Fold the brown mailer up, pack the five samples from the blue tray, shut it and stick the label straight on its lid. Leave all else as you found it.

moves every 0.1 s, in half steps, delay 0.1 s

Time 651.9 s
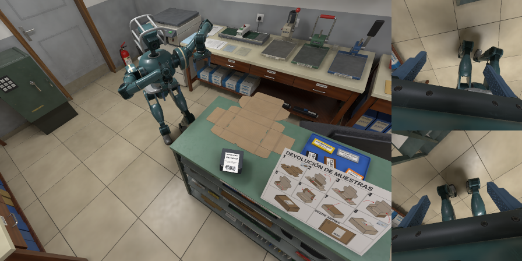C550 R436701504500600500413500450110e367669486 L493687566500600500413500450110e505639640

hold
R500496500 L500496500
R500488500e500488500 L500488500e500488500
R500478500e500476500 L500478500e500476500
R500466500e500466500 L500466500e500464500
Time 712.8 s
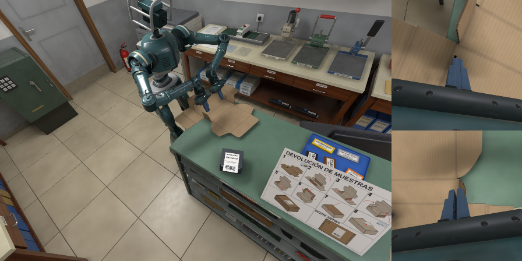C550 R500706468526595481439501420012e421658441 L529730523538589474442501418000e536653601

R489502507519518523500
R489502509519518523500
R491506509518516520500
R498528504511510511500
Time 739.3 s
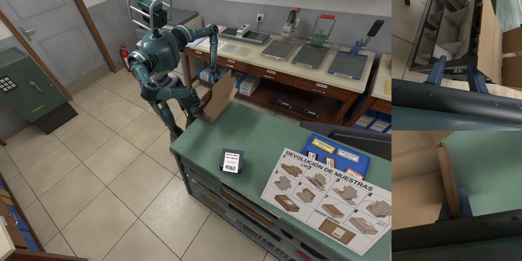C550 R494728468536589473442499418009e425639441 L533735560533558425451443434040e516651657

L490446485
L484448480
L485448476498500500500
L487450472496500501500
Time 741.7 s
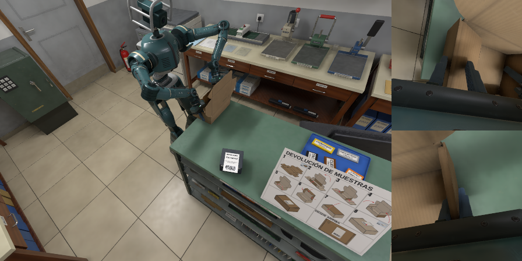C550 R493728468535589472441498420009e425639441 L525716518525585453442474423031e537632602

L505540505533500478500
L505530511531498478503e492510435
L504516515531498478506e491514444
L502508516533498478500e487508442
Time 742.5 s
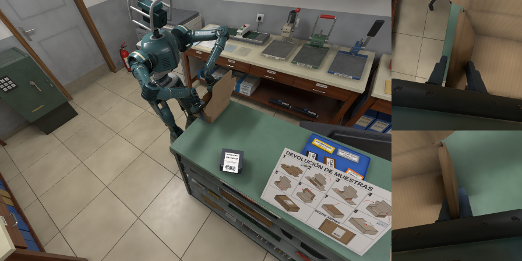C550 R494728469536589472442498419009e426639441 L526721520553584491442528423037e531632575

hold
hold
hold
L501516508502500500500
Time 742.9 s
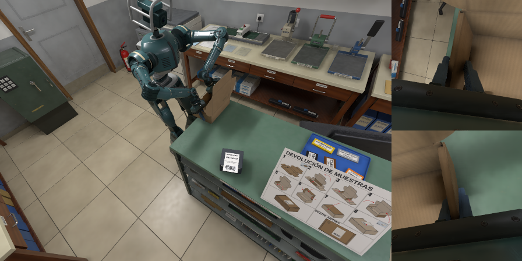C550 R494728469536589473442498419009e425639441 L526720522556583495444533424021e531631575

L499516506495500507500
L500516504491500511500
L500516504489500511500
L500516504489498511500e510506529
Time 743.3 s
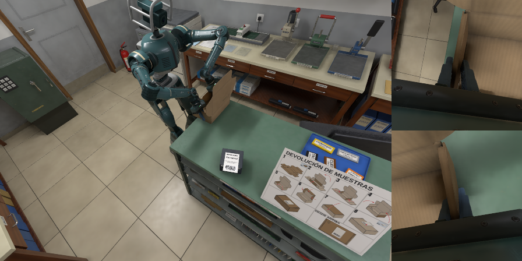C550 R494728469536589473442498419009e425639441 L526720522549586485441520421015e533632583

L498516502489498511500e507506523
L498514502491500511500
L498514502493500509500
L500512502497500506500
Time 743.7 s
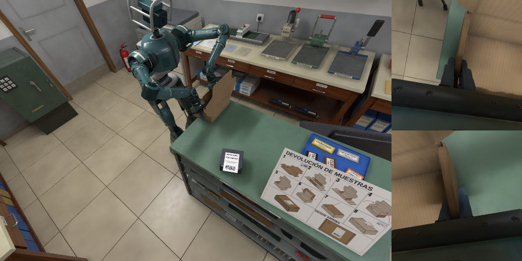C550 R494728469536589473442498419009e425639441 L526721521541588475440505420009e535633591

L500512504502500502500
hold
hold
L504522502504500499509
L508534501506498499500
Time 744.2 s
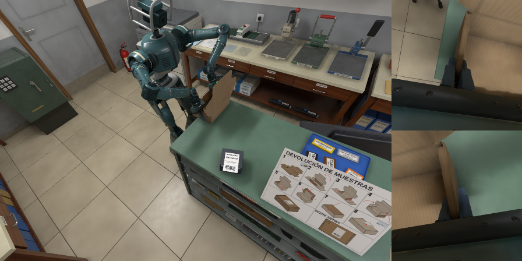C550 R494728469536589473442498419009e425639441 L526721521540588473441502420008e536633592

L514544500
L516540500504498499509
L514536502
L509528505
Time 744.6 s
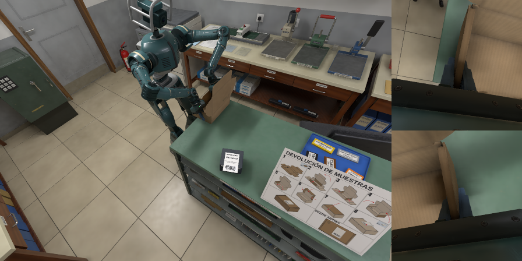C550 R493728469536589473442498419009e425639441 L527726520540588474441503420011e536637590

L507528505504498499500
L507530507
hold
L509526507
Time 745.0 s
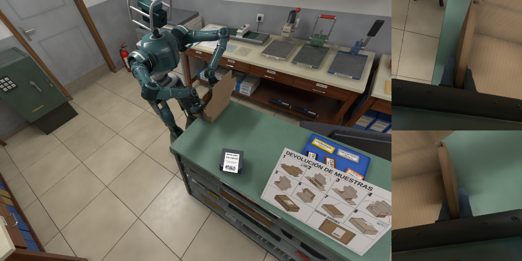C550 R494728469536589472442498419009e425639441 L527728520539589475441503419010e536638589

L509526505
hold
R499508492490500501517 L509526505502498496516
hold
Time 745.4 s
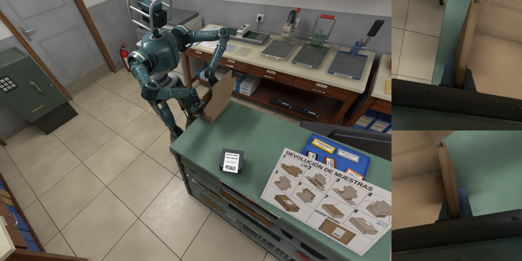C550 R493728468536589471442497419018e426639441 L527728520539589476441504419015e536638589

hold
R500510496496500500500
R502508498 L510522501
R508492497502500496500 L512510497494498497500e500500500
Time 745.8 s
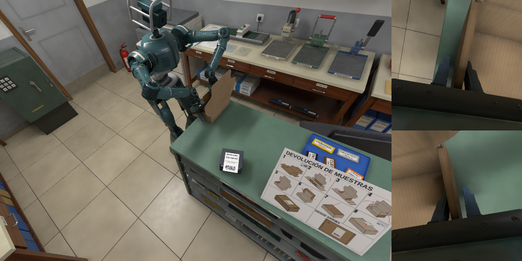C550 R493727468535589470442495419026e426639442 L527729521538589477441505419026e535638589

R516476498507500493496 L515496494492498499500e501494508
R514476498505500493500 L517484492492498499500
R506482501502500496496 L511474493492500501496
R502462500 L507478495
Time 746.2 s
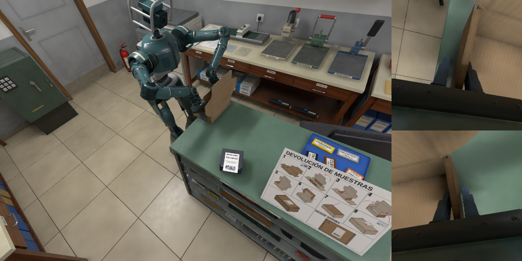C550 R496723468538588473442500419018e424637441 L530725519538589473442501419026e536636591

R500434500500500500496e486456498 L502488498498500500496
R500418500e484446500 L500466500500500500496
R500414500500500500496e478446499 L500432500
R500416500 L500416500498500500496
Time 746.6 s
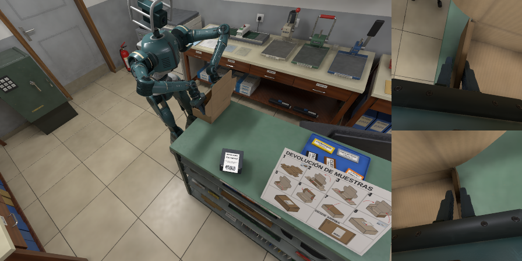C550 R496707468538588473442500419010e420627440 L530717519538589473441500419018e536631594

R500422500500500500497 L498416500
R500452502 L498416500500500500496e491448521
R500484500500500500497 L500422500
L500452500502500500497
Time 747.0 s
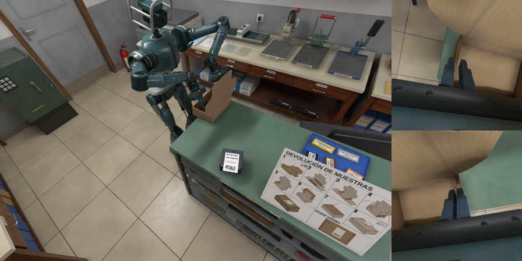C550 R495696468538588473442501419000e417622441 L530699519538588472441499419010e534620599

L500484500
L502500500500500498497
hold
hold
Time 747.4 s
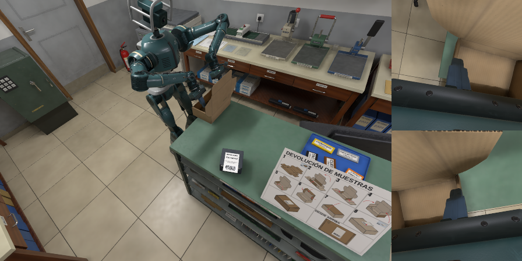C550 R496696468538588473442501419000e417622441 L530697519538588472441500419000e534619599

hold
hold
R500500502
R498498502
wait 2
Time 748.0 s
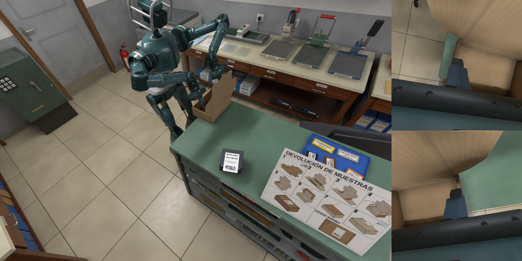C550 R495696468538588473442501419000e417622441 L530697519538588472441500419000e534619599

hold
R500540500500502500536 L504538497500502500536
R498572500500504500500 L507572493500504500500
R500558498e516526500 L505558495
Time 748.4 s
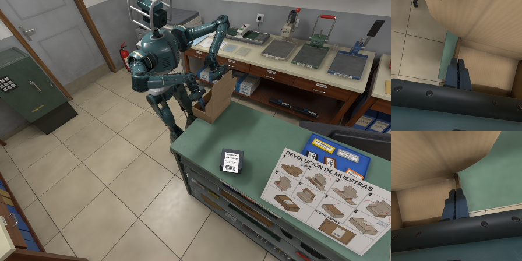C550 R495704468538588473441500420010e419626440 L531705519538588472440500420010e535624597

R500522498500502500500 L500524496
R498522502 L500522500e501508492
R500542502 L500542500e502516486
R502556500 L500554500
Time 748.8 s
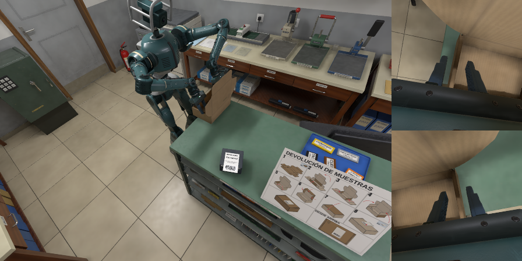C550 R495712468538588472440500420036e421629441 L531713518538588472440500420036e535627595

R500556498 L500556500
R498554500 L500554500
R500550500 L500550500
R500532500e510514503 L502532500
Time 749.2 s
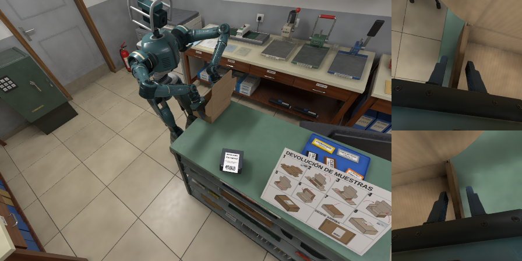C550 R495724468537588472440500420036e424637441 L531724518538588472440500420036e536635592

hold
hold
R500498500500500500494 L498498500500500500494
L500500500
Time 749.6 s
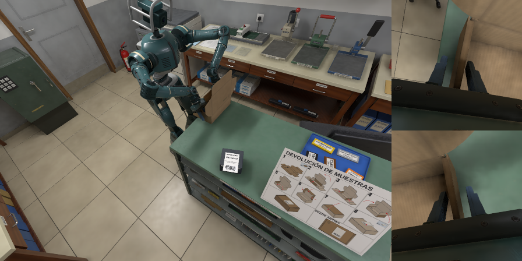C550 R495724468538588472440500420033e425637441 L531725518538588472440500420035e536636592

R500500500500500500494
R500500500500500500494 L500500500500500500494
R500500500500500500494
R500500500500500500494 L500500500500500500494
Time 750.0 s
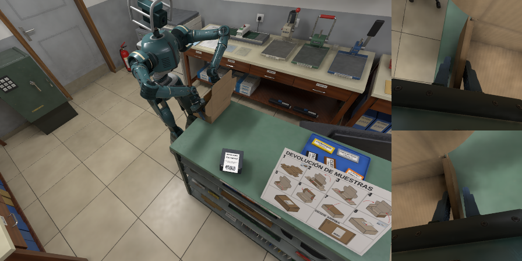C550 R495724468538588472440500420018e425637441 L531725518538588472440500420019e536636592

R500500500500500500494
R500500500500500500494 L500500500500500500494
R500500500500500500495
R500500500500500500496 L500500500500500500496
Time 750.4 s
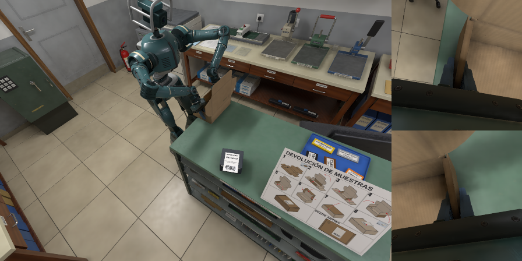C550 R495724468538588472440501420010e425637441 L531725518538588472440500420009e536636592

hold
R498500500500500500497 L502500502500500500497
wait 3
R500464498 L502464502e499474510
R500430498 L502428502e496450516
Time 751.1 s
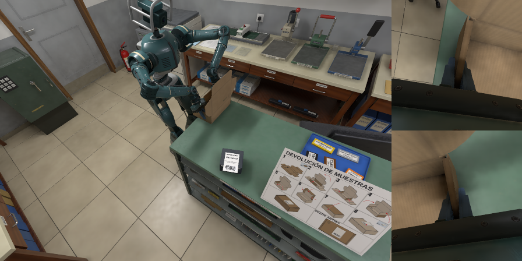C550 R495723468537589472440500420009e424635441 L530724518537588472440500420009e536634592

R498412498 L500412502e495442522
R498414500 L500414502e493448523
R500414498 L502414500e493450527
R498420498 L500420500e491456523
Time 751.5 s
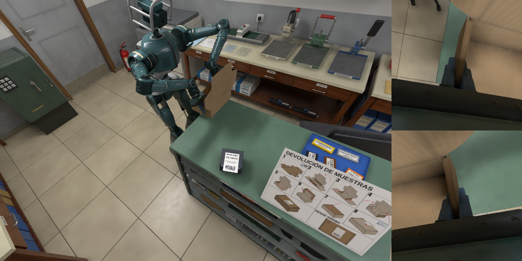C550 R495705468538588472440500420009e419625441 L531706518538588472440500420009e534623597

R498448500 L500448500
hold
L502498500
R500500498
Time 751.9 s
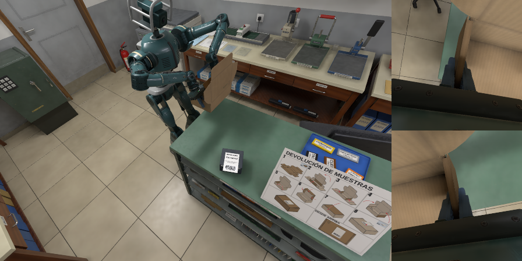C550 R495696468538588472440500420009e418621441 L531697518538588472440500420009e534619599

hold
B500502498
B500506495
B499511492
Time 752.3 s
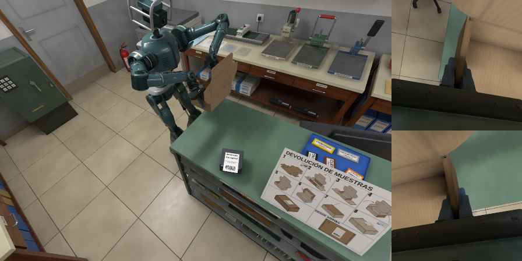C550 R495696468537588472439501421009e417621442 L531697518538588472439500421009e534619599

B499516489
B498520486
B498524483
B498527481
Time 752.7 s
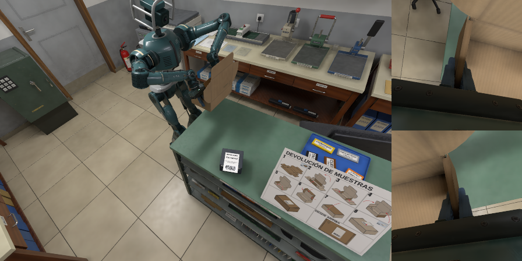C550 R495696471536588471437500423009e417621449 L533697520537588470437500423009e540619601

B498530478
B498533476
B498535475
B497536474
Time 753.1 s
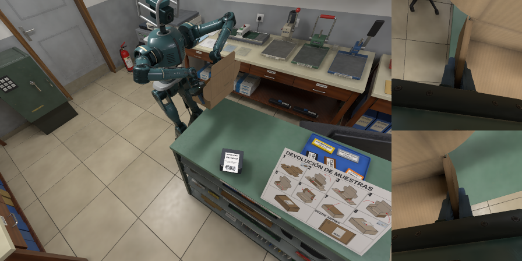C550 R496696478534588468432501427009e416621461 L537697524535588468432500427009e550619604

B497537472
B497538472
B498539472
B498538473
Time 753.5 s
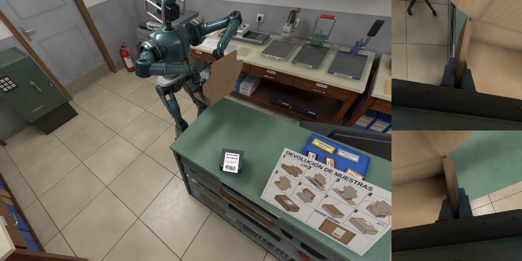C550 R498696486531588465425500434009e416621475 L542697528531588465425500434009e561619606

B498536474
B497534475
B497533476
B498530478
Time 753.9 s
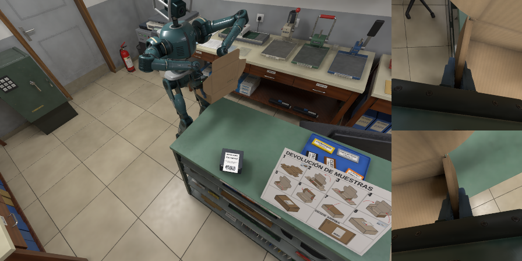C550 R499696493529588463420500440009e417621488 L547697531529588463420500440009e572619608

B498527481
B498523483
B498519486
B499515489
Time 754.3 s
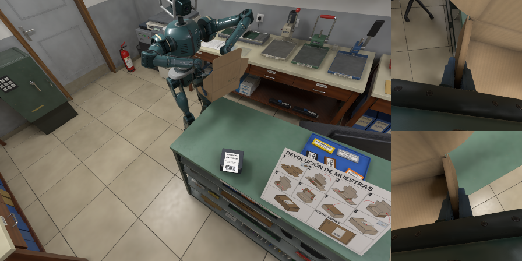C550 R501696497527588462418500443009e419621497 L550697533527588461418500443009e579619609

B499511492
B500506495
hold
B500503497
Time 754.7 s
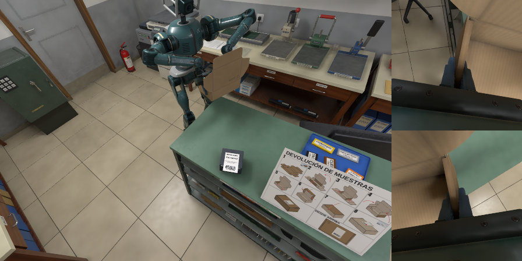C550 R502696499526588461416500445009e419621499 L552697534526588461416500445009e582619609

B500507492
B501511487
B502515482
B502519478
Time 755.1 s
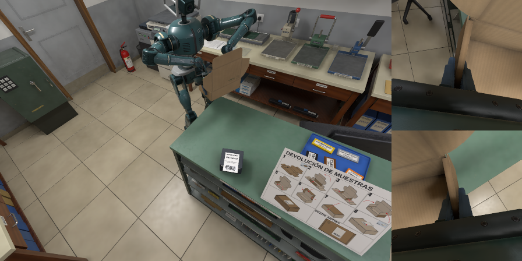C550 R501696499525588460415500447009e419621503 L552697533525588460415500447009e585619606

B502522473
B502525470
B503528466
B503531463
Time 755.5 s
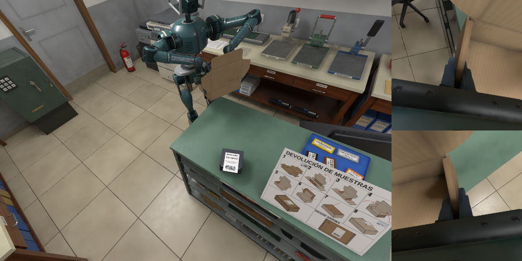C550 R500696501522588459411501455009e418621512 L554697530522588458411500455009e593619600

B504533460
B504535457
B504536455
B504537454
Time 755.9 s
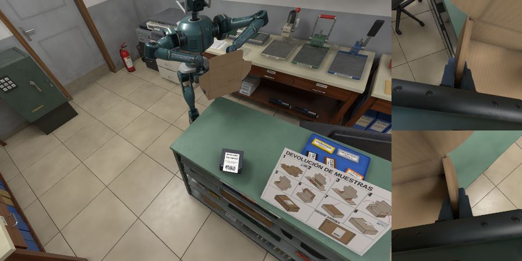C550 R498696504516588456405500468009e418621525 L555697525516588456405500468009e603619590

B505538454
B505539453
B505539453
B504538453
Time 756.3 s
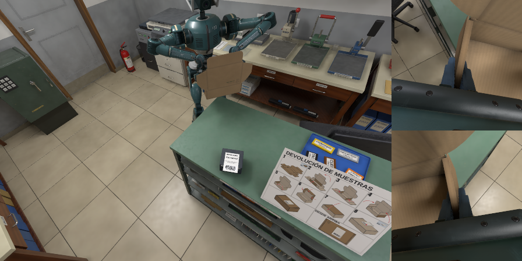C550 R497696506510588454402500479009e421621538 L557697521510588454402500479009e613619578

B504537454
B504536456
B504535458
B504532461
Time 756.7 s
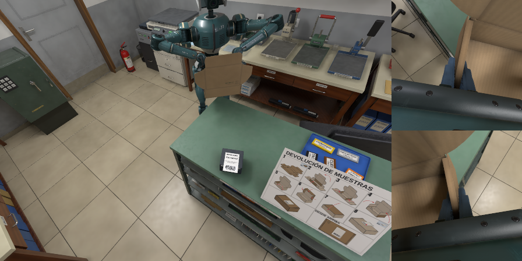C550 R496696510503588453400500494009e425621551 L557697515503588453400500494009e620619565

B503530464
B503527467
B503524470
B502521474
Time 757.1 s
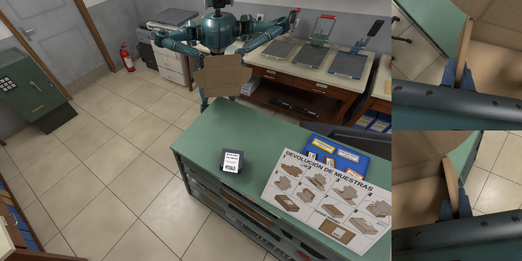C550 R495696512498588453400500504009e429621561 L557697511498588453400500504009e625619554

B501517479
B501514484
B501510488
B501506493
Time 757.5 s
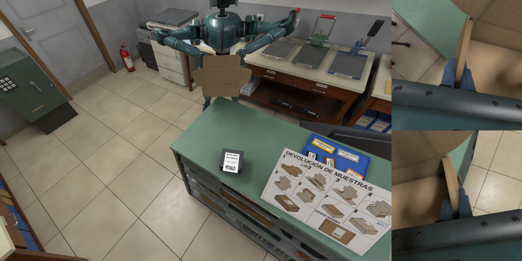C550 R495696513496588453400500510009e432621565 L557697509496588453400500510009e627619549

hold
hold
R500500500
L500500500 B500502497
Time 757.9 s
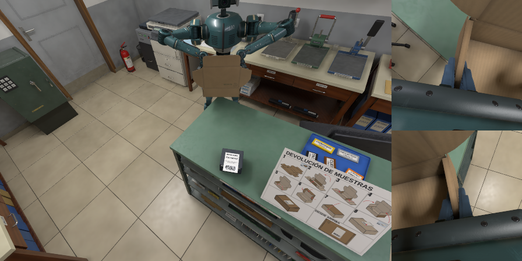C550 R495696513496588453401500510009e432621566 L557697509496588453401500510009e627619548

B501506492
B503511484
B504517477
B505521470
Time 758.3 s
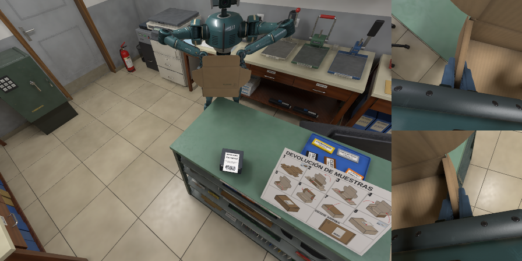C550 R494696514494588454401500514009e433621569 L555697507494588453401500514009e627619543

B506525464
B508529459
B509532455
B509534451
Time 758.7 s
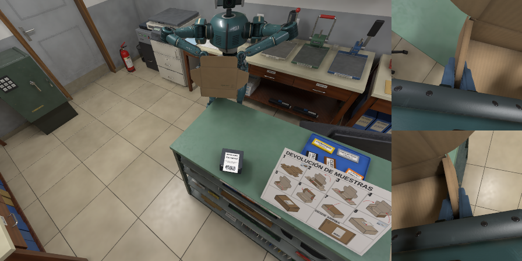C550 R492696515488588455403500526009e438622577 L552697501488588454403500526009e628619529

B510536449
B510537447
B510537447
B510536448
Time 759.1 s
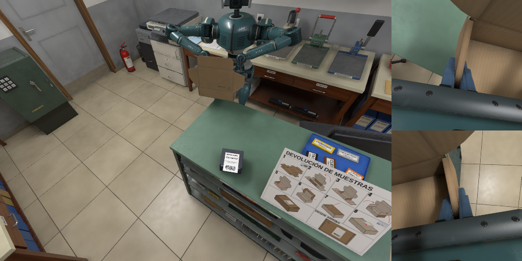C550 R490696518481588457409500541009e446622587 L547697495481588457409500541009e626619510

B510535450
B509533453
B508530457
B507526461
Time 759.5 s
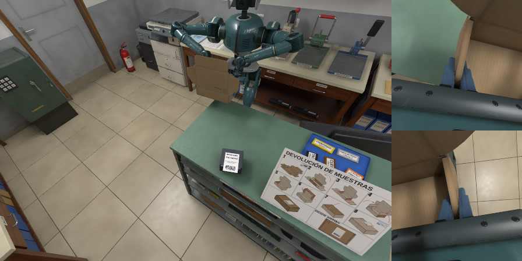C550 R488696520476588460414500552009e455622595 L542697490476588460414500552009e622619493

B506523467
B504519473
B503514481
B502508488
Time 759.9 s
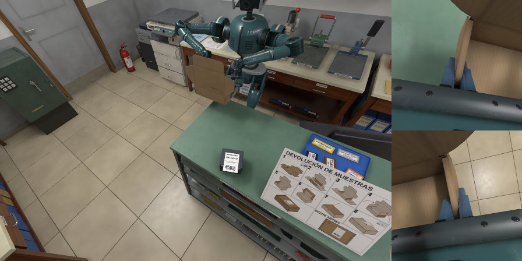C550 R487696522472588462420500560009e460621600 L538697487472588462420500560009e618619484

B501503494
B499503495
B498507490
B497513482
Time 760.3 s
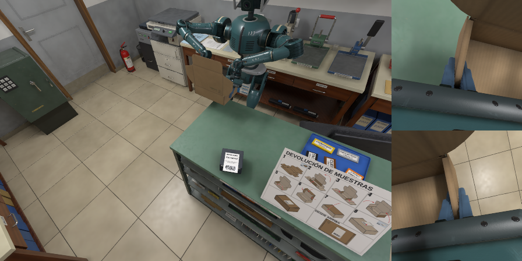C550 R487696523472588463421501561009e462621601 L536697487471588463421500561009e617619482

B496518474
B495523468
B494527462
B494531456
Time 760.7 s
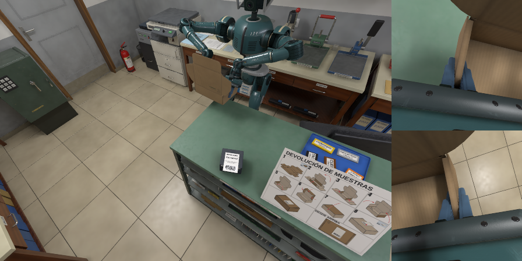C550 R489696529468588466427500569009e471621609 L535697488468588466427500569009e615619476

B493533452
B493535449
B493537447
B493538446
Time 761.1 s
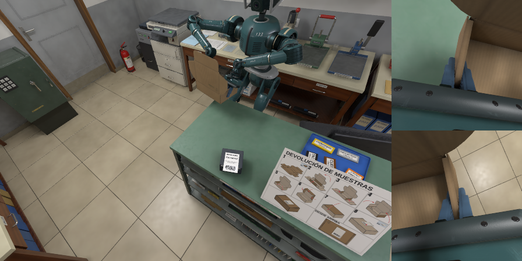C550 R492696536464588470437500578009e487622619 L532697490464588470437500578009e609619466

B493537447
B493536448
B493535450
B493533453
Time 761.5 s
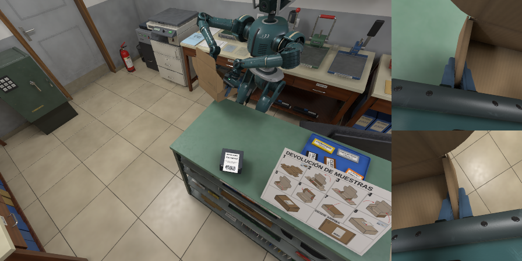C550 R498696544460588476450500587009e505622627 L530697492459588476450500587009e602619457

B494529458
B495525463
B495521469
B496516476
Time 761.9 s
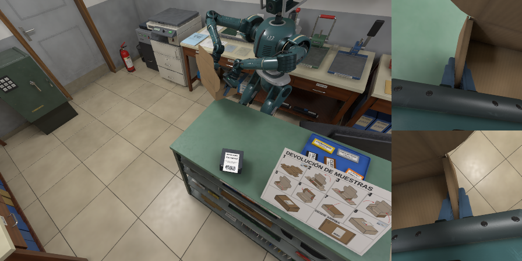C550 R502696550457588481461500592009e519621631 L528697494457588481461500592009e596619451

B497511484
B499506491
hold
hold
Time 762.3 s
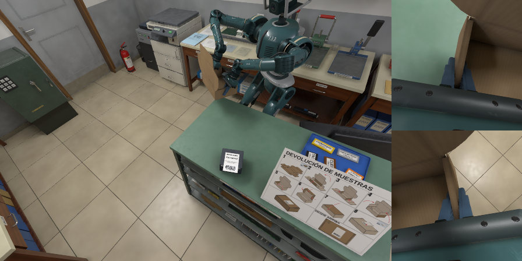C550 R504696552456588483465500594009e523621632 L528697495456588483465500594009e594619449

hold
hold
R502500480500496500500 L510500483500496500500
R507500459500492500500 L520500464500494500500
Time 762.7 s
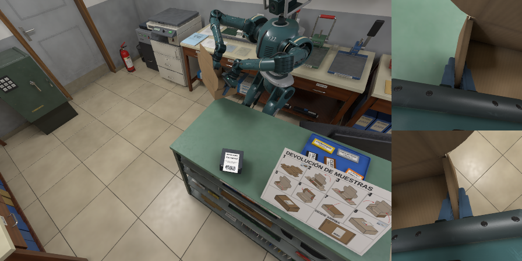C550 R504696551456588483465500594009e523622631 L528697495456588483465500594009e595619449

R510500435500490500500 L531500443500490500500
R514498419500486500500 L539500430500486500500
R515500411500484500500e495498423 L545500425500484500500e569504462
R517500411500484500500 L546500423500484500500e573504465
